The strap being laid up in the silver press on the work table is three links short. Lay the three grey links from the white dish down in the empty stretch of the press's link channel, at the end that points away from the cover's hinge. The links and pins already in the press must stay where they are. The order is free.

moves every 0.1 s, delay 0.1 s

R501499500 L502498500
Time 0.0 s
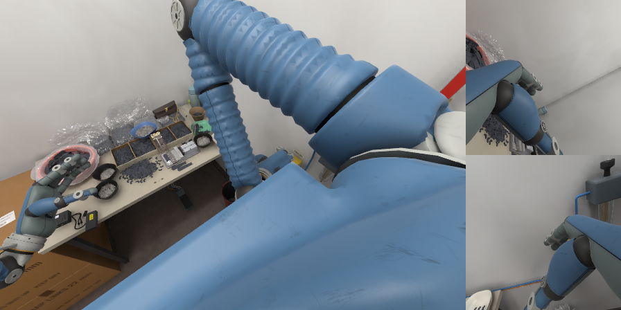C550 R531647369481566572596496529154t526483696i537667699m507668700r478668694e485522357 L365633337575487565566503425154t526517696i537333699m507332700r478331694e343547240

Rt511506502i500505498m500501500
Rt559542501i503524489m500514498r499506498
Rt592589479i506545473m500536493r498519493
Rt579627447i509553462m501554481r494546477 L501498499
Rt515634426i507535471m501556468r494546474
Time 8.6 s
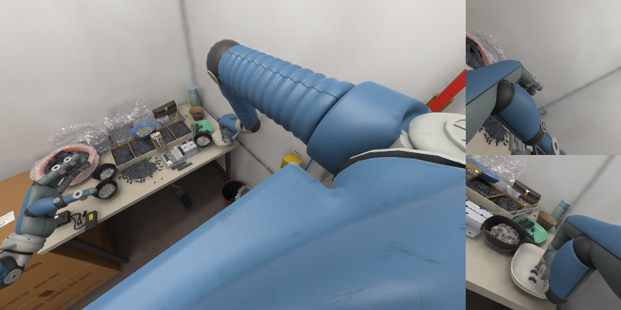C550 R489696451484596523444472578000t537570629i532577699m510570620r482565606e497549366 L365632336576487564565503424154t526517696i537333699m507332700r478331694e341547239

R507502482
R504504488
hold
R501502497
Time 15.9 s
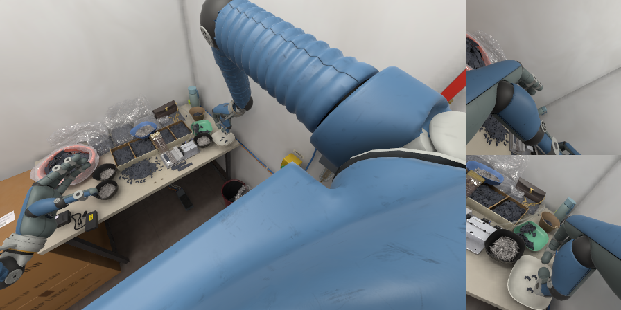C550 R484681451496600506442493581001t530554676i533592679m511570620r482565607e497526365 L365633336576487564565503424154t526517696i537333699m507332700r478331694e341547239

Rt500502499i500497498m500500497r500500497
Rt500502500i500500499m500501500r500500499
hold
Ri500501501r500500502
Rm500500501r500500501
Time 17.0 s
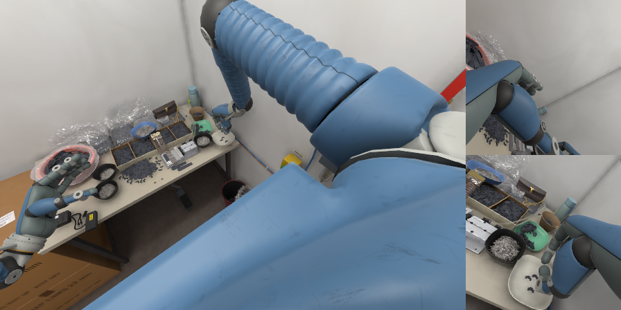C550 R484682450496600506442493581000t529559676i533592679m511570620r482565607e497528365 L365633336576487564565503424154t526517696i537333699m507332700r478331694e341547239

R498520498e499529503
R498521498501498501500e500530503
R498518499
R499515498
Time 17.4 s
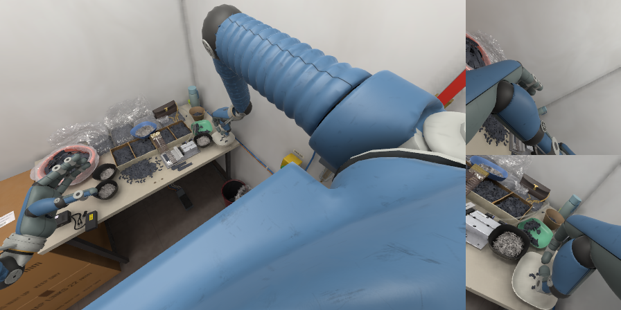C550 R483689450495600505440493580000t529559676i533592679m511570620r482565607e497535366 L365633336575487564565503424154t526517696i537333699m507332700r478331694e341547239

R499510499
hold
R500502498
hold
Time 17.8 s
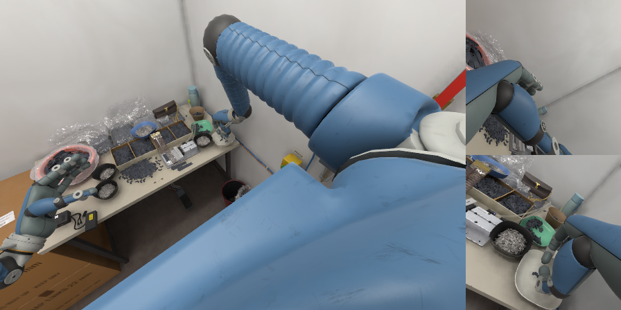C550 R483692450495600506440492580000t529559676i533592679m511570620r482565607e497537366 L365633336575487564565503424154t526517696i537333699m507332700r478331694e341547239

hold
hold
R501508499
R500516499500499500500
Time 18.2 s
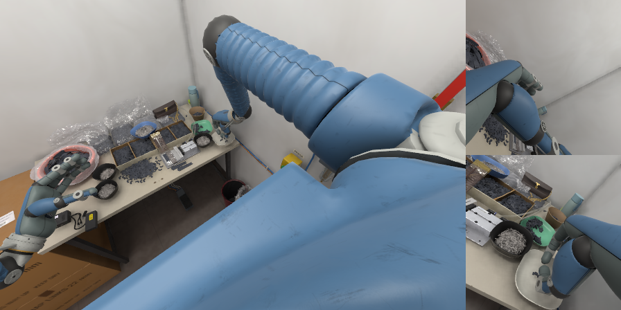C550 R483692450495600506440492580000t529559676i533592679m511570620r482565607e497538366 L365633336576487564565503424154t526517696i537333699m507332700r478331694e341547239

R500525499
R500526499
R501522498501499500500
R501516498
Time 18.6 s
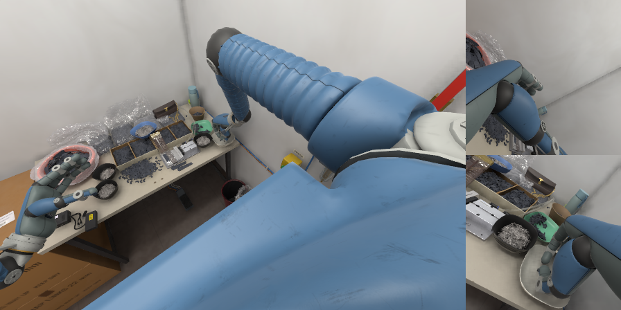C550 R483700450495600505439493579000t529559676i533592679m511570620r482565607e498545367 L365633336575487564565503424154t526517696i537333699m507332700r478331694e341547239

R501510499
R501506499
hold
R501501499500500500500
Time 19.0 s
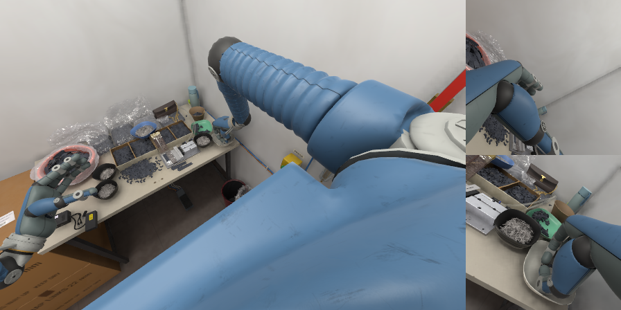C550 R483703450495600506439492579000t529559676i533591679m511570620r482565607e499548367 L365633336576487564565503424154t526517696i537333699m507332700r478331694e341547239

hold
hold
Ri499501500
R500500498t500499501
Rt500503501i500496501
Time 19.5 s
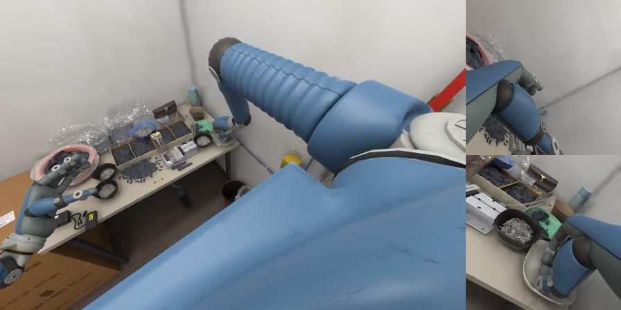C550 R483703451495600506438492578000t529559675i533591678m511570620r482565607e499548368 L366632336575487565566503425154t526517696i537333699m507332700r478331694e343547239

Rt500504501
Rt500504500i500495500
Rt500500499i500499499
Rt500502498i500497498m500500498r500500498
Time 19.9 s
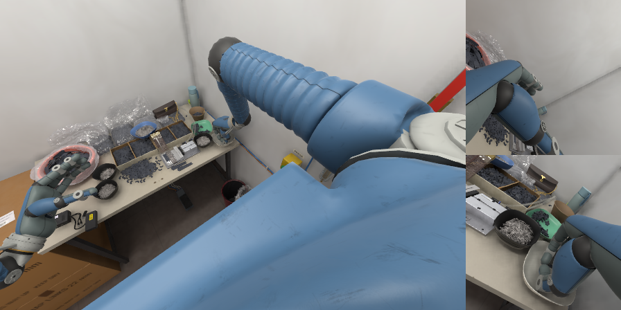C550 R482703452495600506438492578000t529561677i533589679m511570620r482565607e499548368 L366633336575487565566503425154t526517696i537333699m507332700r478331694e343547239

Rt501503498i501496498m500499495r500500495
Rm500499495
Rm500499495r500500495
Rt500504499m500500495r500500495
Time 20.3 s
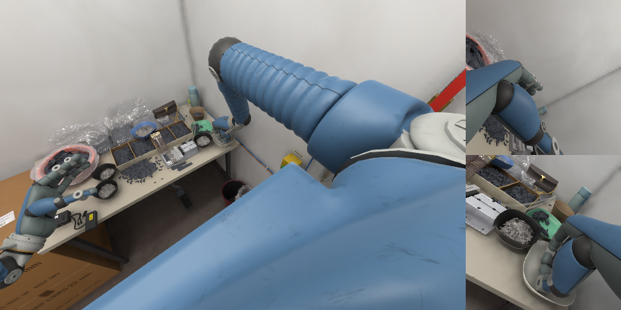C550 R483703450495600506439492579000t530561676i533589678m511569615r482565602e499548367 L365633336576487564565503424154t526517696i537333699m507332700r478331694e341547240

Ri500497499m500500495
Rm500500495r500501496
Rm500500495r500501496
hold
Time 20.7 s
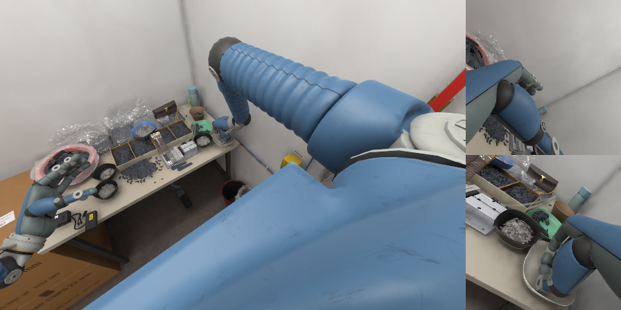C550 R482703451495600506438492578000t530561676i533589679m511569609r482565597e499548368 L366632336575487565566503425154t526517696i537333699m507332700r478331694e343547239

Rm500501497r500502497
R501500498
R501497498
R501492498
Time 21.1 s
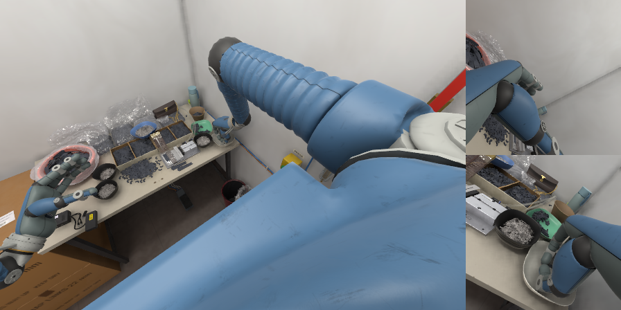C550 R482703451495600506438492578000t530561676i533589679m511570605r482567593e499548368 L366632336575487565566503425154t526517696i537333699m507332700r478331694e343547239

R501486498
R501479499
R501472498e497483499
R501468498
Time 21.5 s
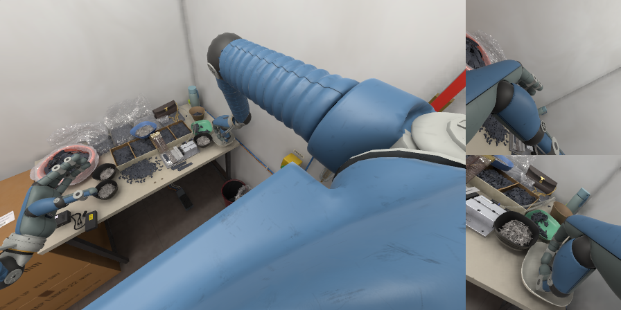C550 R483700450495600506439492579000t530561676i533589679m511570605r482567592e498545367 L365633336576487564565503424154t526517696i537333699m507332700r478331694e341547239

R501468498
R501473498
R501482498
R501490498
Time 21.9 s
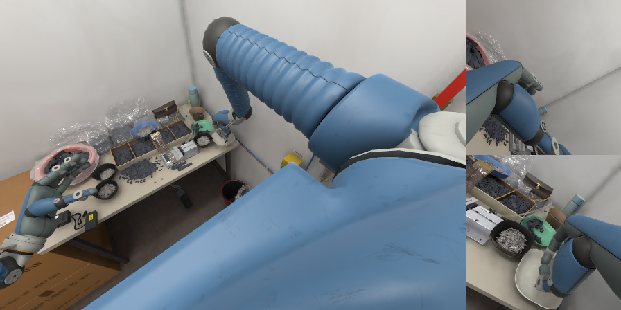C550 R483691450495600507439491579000t530561676i533589679m511570605r482567592e497537366 L365633336576487564565503424154t526517696i537333699m507332700r478331694e341547239

hold
hold
hold
R494493495
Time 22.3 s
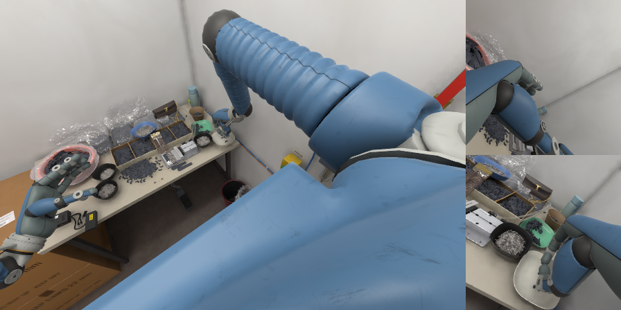C550 R483689450495600506439492579000t530561676i533589679m511570605r482567592e497535366 L365633336576487564565503424154t526517696i537333699m507332700r478331694e341547239

R487488490t500502498m500501500r499500501
R477483483t500502499m500501501
R469482477r500500502
R461485471500498499500m500500502e473490479
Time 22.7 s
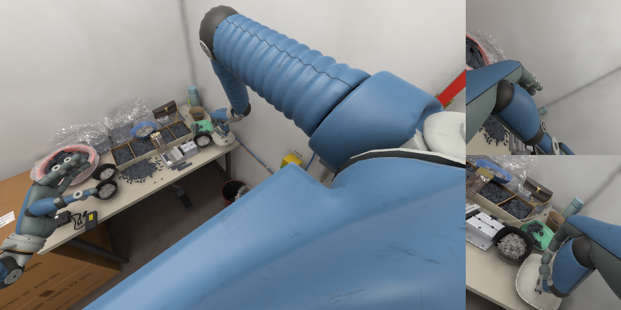C550 R479686447495600506439492579000t530561676i533589679m511571605r481568593e493531363 L365633336576487564565503424154t526517696i537333699m507332700r478331694e341547239

R456490468500497499500e470495476
R453494466500496500500r500499501e471498476
R452497465499496500500e473501477
R452498465499496500500
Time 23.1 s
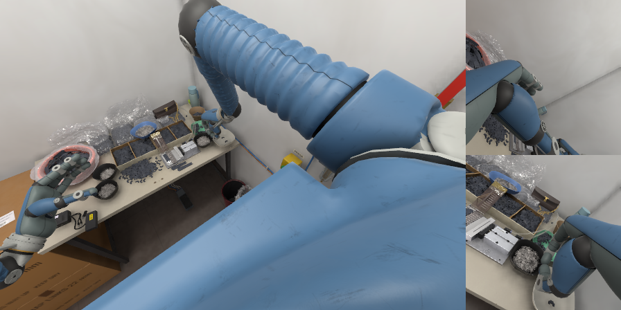C550 R467683440495600507437492577000t529561676i533589679m511571607r482567595e485528357 L365633336576487564565503424154t526517696i537333699m507332700r478331694e341547240

R452499465499496500500
R452499465499496500500e484500484
R452499466500495501500m500500501r500500501e489499488
R454500467e496497495
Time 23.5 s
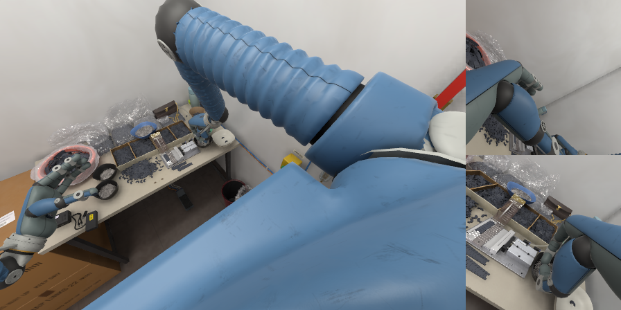C550 R450684428495600506434492575000t529561676i533589679m511571607r481567595e475526347 L365633336576487564565503424154t526517696i537333699m507332700r478331694e342547240

R456502468500496500500e497498496
R459504470m500500501e499501499
R461505472e500504501
R463506473499499501500e499506500
